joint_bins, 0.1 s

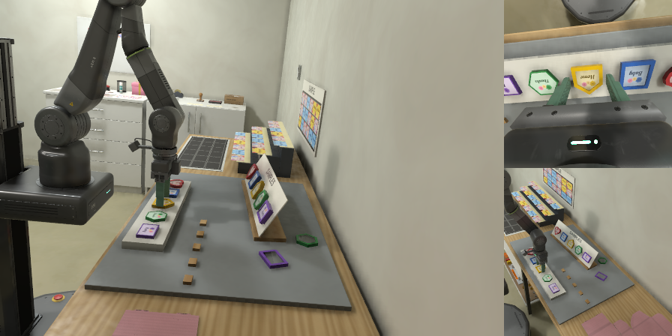R joints 6 32 116 0 31 -5, 385 -100 57, 0 0 -100, 1 100 0, 64. Torso joints 442. Base. Camera 597 -1148 487, 3 96 -29, 99 0 10

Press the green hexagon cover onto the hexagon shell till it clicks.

129 128 117 128 138 123 165 128 128 128 128
